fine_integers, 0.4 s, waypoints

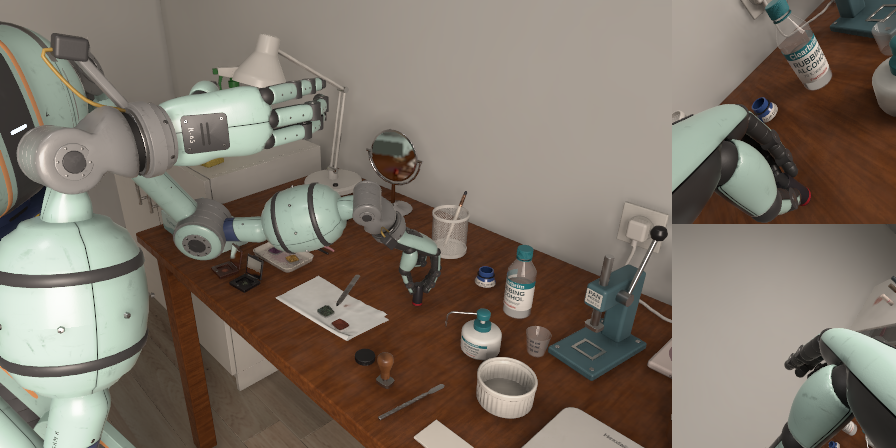R 433 -35 1267, 13 99 -3, 99 -12 0, 96, tips 15 -12 123, 21 106 124, 4 106 125, -13 107 122. L 628 317 793, -1 1 -100, -89 -46 0, 12, tips 16 -34 124, 23 -59 125, 6 -63 125, -10 -40 63. Camera 565 -620 1412, -9 88 -46, 100 9 -3
43271,-3539,126670,-13255,-11737,-12865,9600,1493,-1201,12307,2112,10563,12425,394,10631,12533,-1255,10666,12163,62771,31669,79294,-26837,16278,141,1184,1585,-3427,12376,2341,-5942,12513,589,-6280,12510,-987,-4030,6316

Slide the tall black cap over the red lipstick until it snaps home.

42882,-3495,126836,-13180,-11818,-12929,9600,1492,-1201,12307,2112,10562,12425,394,10631,12533,-1256,10666,12163,62755,31631,81624,-26835,16278,139,0,1661,-4438,12088,2255,-5454,12367,587,-5845,12347,-986,-4032,5939
